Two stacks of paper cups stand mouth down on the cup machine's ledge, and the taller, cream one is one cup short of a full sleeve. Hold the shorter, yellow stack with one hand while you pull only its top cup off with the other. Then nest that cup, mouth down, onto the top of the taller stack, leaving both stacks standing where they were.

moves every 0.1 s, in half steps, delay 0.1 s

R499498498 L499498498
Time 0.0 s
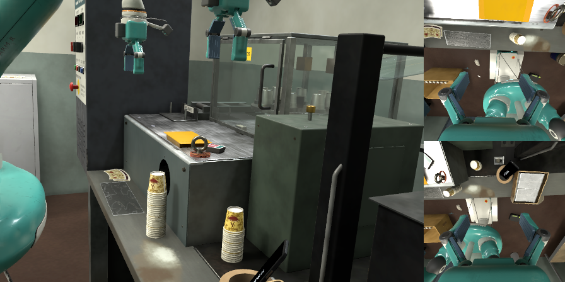C512 R505503440500600500541500409096e446465405 L447516528500600500541500409096e376456517

L503502493501500497500
L507508484501502494495
R498498501 L514518466503504489500
R498498501500500500495 L524530448504504483494
R500508504 L533540431506506480500
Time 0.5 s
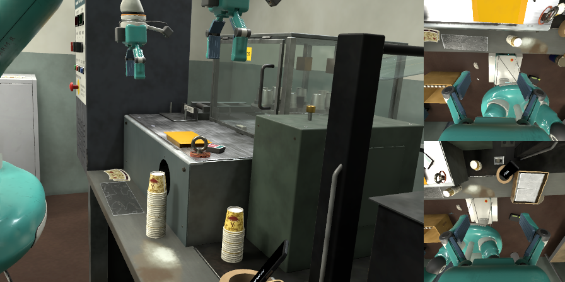C512 R505503440500600500541500409095e446465405 L450520522506600501539499408090e375456516

R502520511501502497497 L537548423507508477497
R504536518 L540552417506508475500
R506548525502504496497 L540552417505506474500
R508558528502504496500 L540550417505508474500
R508560528502504496497 L540550417505508474496
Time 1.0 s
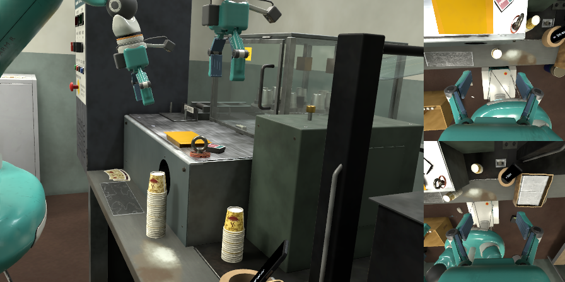C512 R506513445502600501539500408086e446465405 L460533502527596506533497406087e377454511

R508560528501504494500 L540552417507508472500
R506562529501504494497 L540552417507508472500
R507562531501504494500 L540550417505508474500
R509560530502506496497 L542550416506508475494
R509560530502506496500 L542554420506508475500
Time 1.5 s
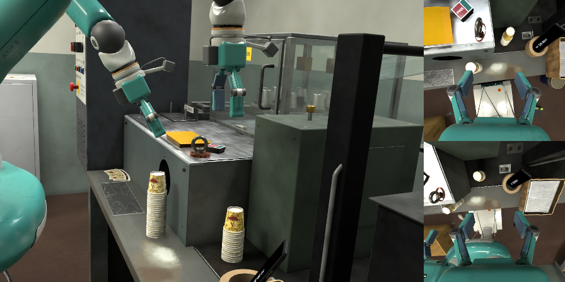C512 R509530453506600501535499406078e448467408 L471547480549587509525496403081e388456502

R508562528502504496497 L545556428503510475495
R506562529501504494500 L551560441500512477500
R506560529501504494497 L557566458495514480500
R507560531502504496500 L563574476491518482497
R509560530502504496497 L566580490489520486500
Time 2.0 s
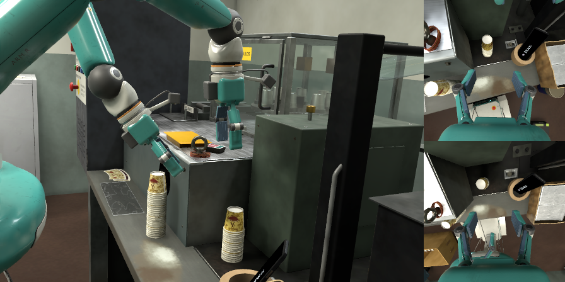C512 R511547461510599502531499405069e452472413 L484565464565576503514492401072e406465490

R509562530501504494500 L566580500492518486500
R506562529501504494497 L562578506495514484500
R506560529502504496500 L557576517503504482500
R507560531504504495500 L554576530510494478500
R508560528501504494500 L548570536516488476500
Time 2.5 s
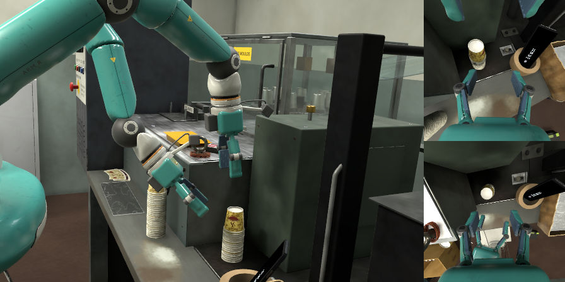C512 R513564469513599503527500404063e457479419 L500586465574567494502489401070e424484492

R508562525501504494500 L540560539517486478500
R506558522502504496500 L530544533516488483500
R507554515 L519526523510492489500
R505542509 L510510513505494492500
R505526504 L503502505
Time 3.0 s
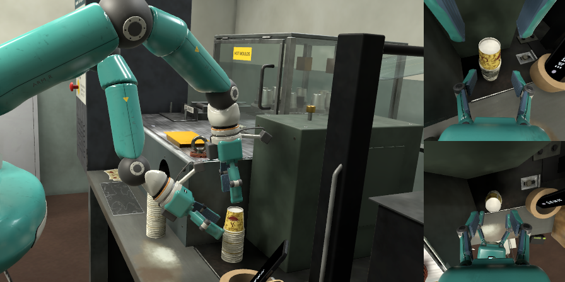C512 R516580475516599504524500403063e461489426 L508600472583556508510499400070e434503490

R503512501
hold
hold
hold
hold
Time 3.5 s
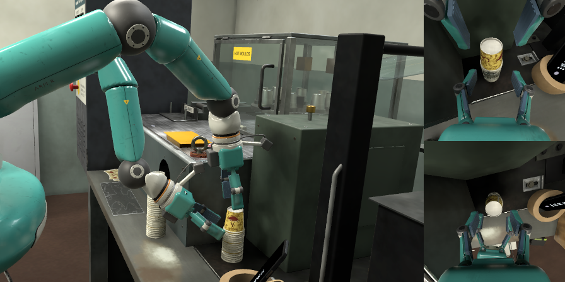C512 R516583475516599504525500403063e463491427 L508600473583554509511500401070e435504490

L500496500
R497494499 L500494500
hold
hold
hold
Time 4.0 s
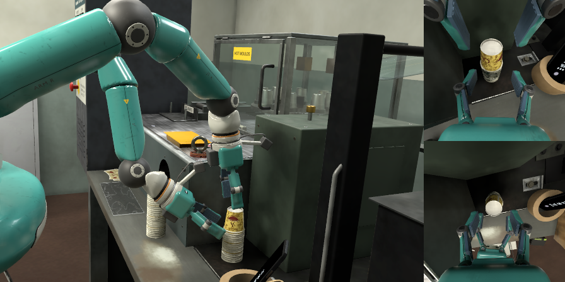C512 R516583475516599504525500403063e463491427 L508600473583554509511500401070e434504490

R498498501 L500498500
R501508502 L509504504
R503518501500500500494 L519512507500500500497
R506530501 L528522511
R506534501500500500492 L533524512500500500493
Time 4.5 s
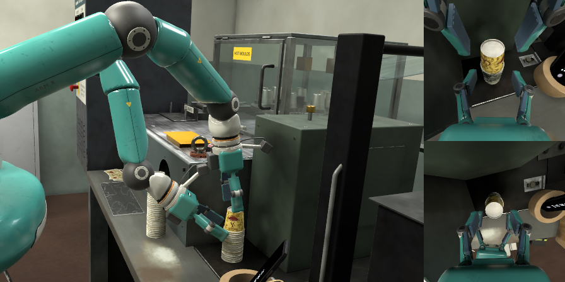C512 R517586475516599504525500403063e463493427 L511602474583555509511500401070e435506490

R504534500 L534522510
R504526500 L531518505
R503516501 L520510502
L510504501
R498498501
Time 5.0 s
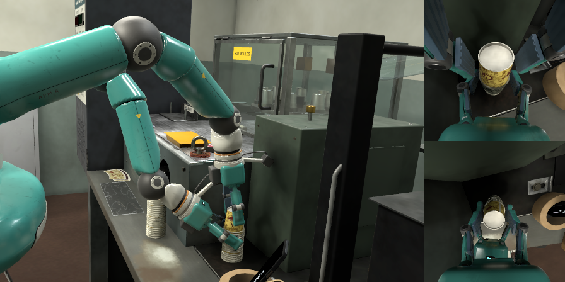C512 R518593475516599504525500403055e466498429 L519607476583555509511500401063e437514491

hold
R497498499499500498491 L498496501502500499486
hold
L499498498500500500500
L499498498
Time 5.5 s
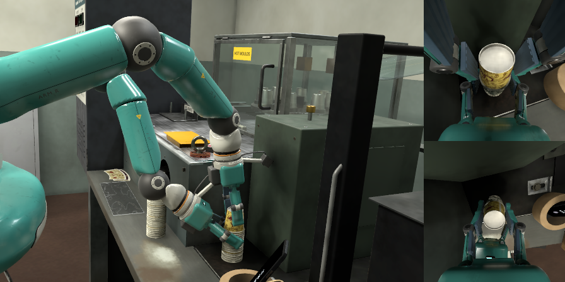C512 R518594476517598504525499403046e465498429 L519607476583554509511500401052e437515491

hold
R500496500501500502496 L499498498500500500494
hold
hold
hold
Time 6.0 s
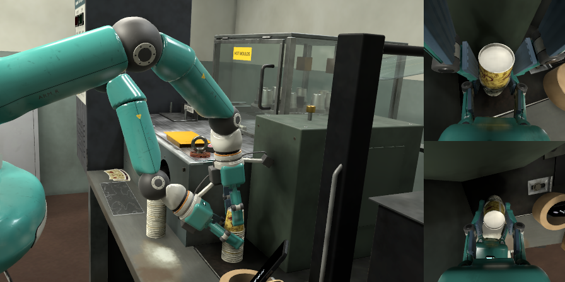C512 R518594475516599504525500403045e466498429 L519607476583554509511500401052e437515491

hold
hold
R498490501
R498484501
R497478499
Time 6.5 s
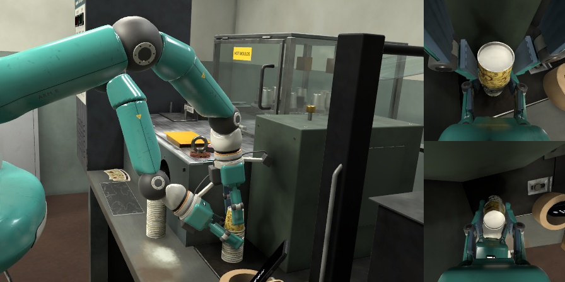C512 R518593476516599504525500403046e465498429 L519607476583554509511500401052e437515491

R499474498
R499464498
R499458498
R499464498 L498498501
R500474500
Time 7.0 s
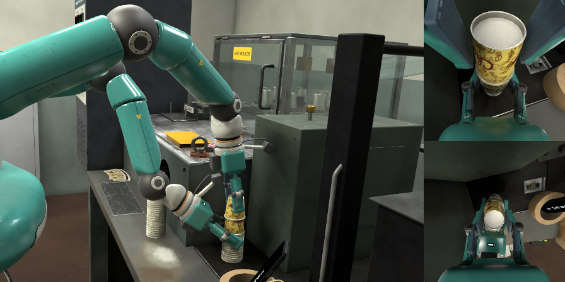C512 R518585475516599504525500403043e464494428 L519607476583554509511500401052e437515491

R500482500
R500484500
R500484500
R498484501 L500498500
R498486501
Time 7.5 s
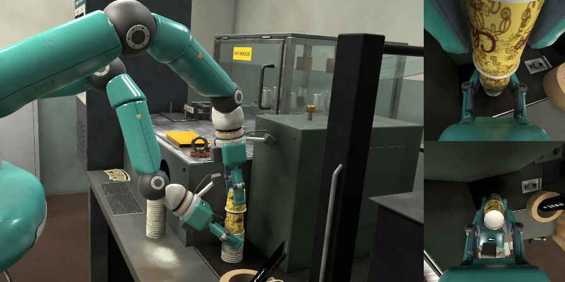C512 R518581475516599504525500403043e463492427 L519607476583554509511500401052e437515491

R499488498
R499488498
R499488498
hold
R500496500
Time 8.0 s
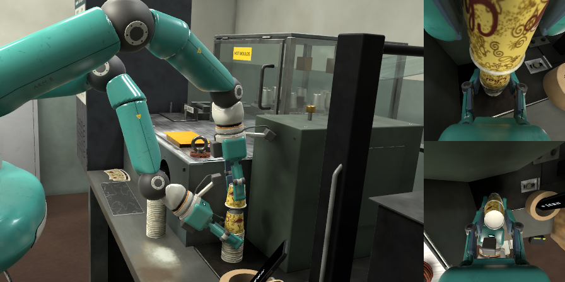C512 R518578475516599504525500403043e462490427 L519607476583554509511500401052e437515491

hold
hold
L500498500500500500518
hold
hold
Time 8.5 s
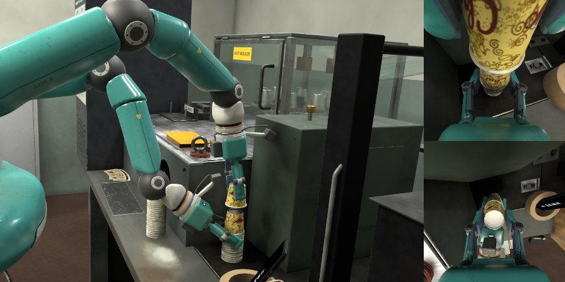C512 R518578475516599504525500403043e462490427 L519607476583554509511500401052e437515491

hold
hold
hold
hold
hold
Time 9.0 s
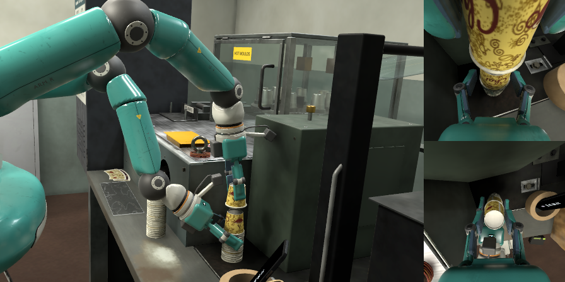C512 R518578475516599504525500403043e462490427 L519607476583555509511500401070e437515491

hold
L497496499
L494494499
L487488494
L475480490
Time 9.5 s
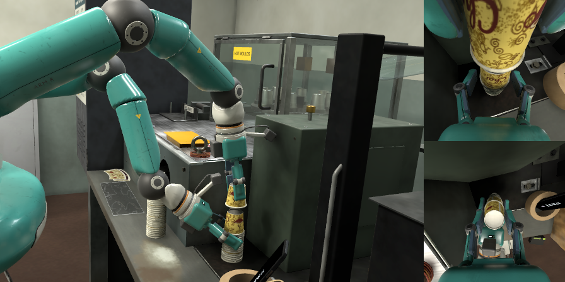C512 R518578475516599504525500403043e462490427 L518607476583554509511500401070e437515491

L456468485498502501500
L440458478495506503500
L427450469489510509500
L418448466485514514500
L412444472487514517500
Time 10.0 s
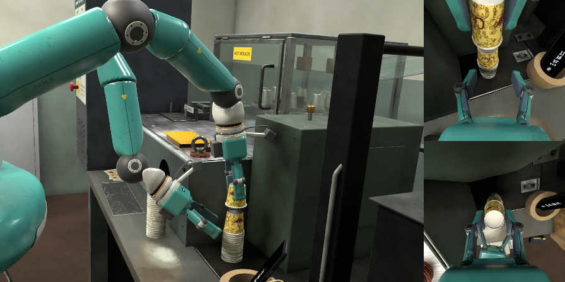C512 R518578475516599504525500403043e462490427 L504597470581558501506495400070e433502491

R497496499501500497500 L410442480492512521500
R493494497 L410438494501510525500
R485490495 L411434508511506529500
R469484488 L412430517516502530500
R454476479500498500500 L410430518516500530500
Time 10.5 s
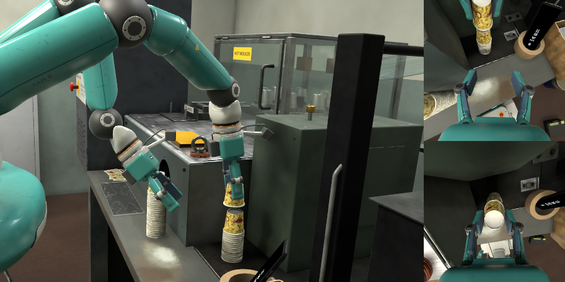C512 R516577475517598504525500403043e461488426 L481582468567574496499495400070e419478494

R440468471 L410440525513500529500
R430466470500496500500 L411452535511500529500
R426468475 L414468551505500527500
R423468482499494503500 L415482564500498526500
R423472500499490503500 L416492573499498524500
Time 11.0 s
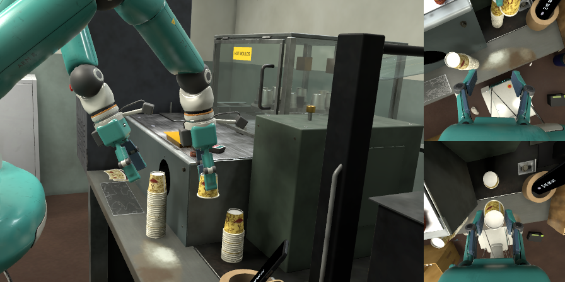C512 R499570468518598505527500404043e453474418 L458569478547588503499504400070e398460500

R419478521498488501500 L416496577499496524500
R417484544500486500500 L416496577497496525500
R418488557500482500500 L418496576496496524500
R425488569501478502500 L427496568496498521500
R438488578499476503500 L439498558497498518500
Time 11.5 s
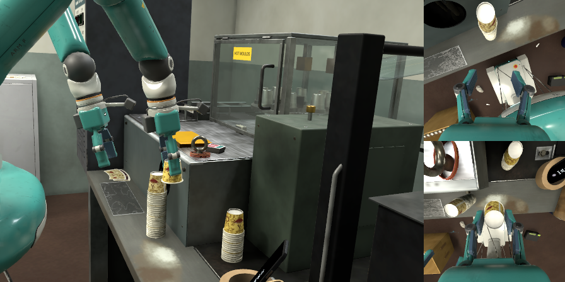C512 R477565477517598507540499408043e443466420 L436569498527596501501501400070e380456513

R456488585501474502500 L460498538498498513500
R472492588500472500500 L478498521500498507500
R483500576500474500500 L491496508
R492506559501480502500
R498510534503490501500
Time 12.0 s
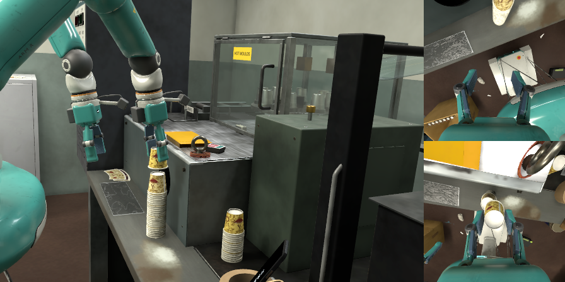C512 R468564499514599510560499420043e438470434 L428569506520598500502500400070e373456518

R499510514502496499500 L500498500
hold
R497500499
hold
hold
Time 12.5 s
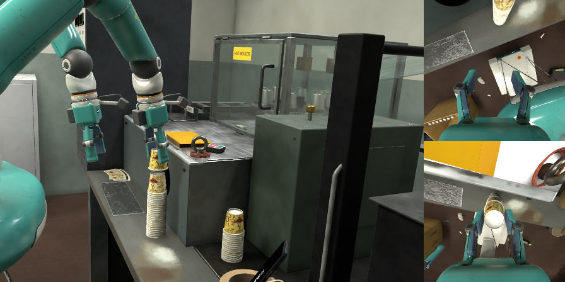C512 R468566502514598511563500422043e439472437 L428569506520598500502500400070e373456518

hold
R500498500
hold
R502500499
hold
R500498500
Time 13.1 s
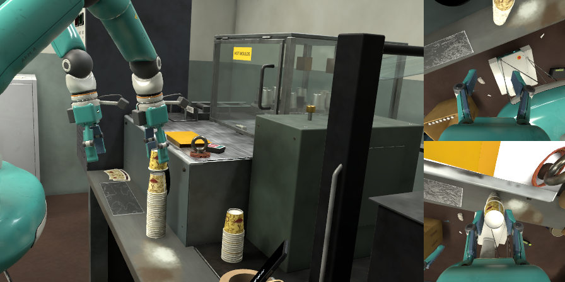C512 R468566502514598511563500422043e439472437 L428569506520598500502500400070e373456518

hold
hold
R497506499
R497518499
R497530499
R500538500
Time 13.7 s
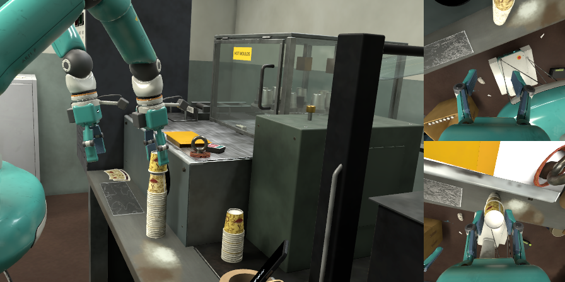C512 R468568502514598511563500422043e439473438 L428569506520598501502500400070e373456518

R499538498
R499532498
R500524500
R500520500500500500510
R499514498
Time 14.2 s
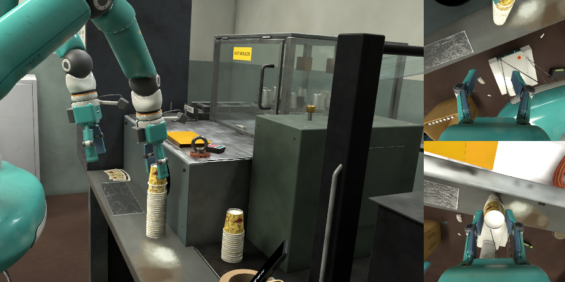C512 R468577502514598511563500422044e441477441 L428569506520598501502500400070e373456518

hold
hold
R500496500500500500509
R498496501
hold
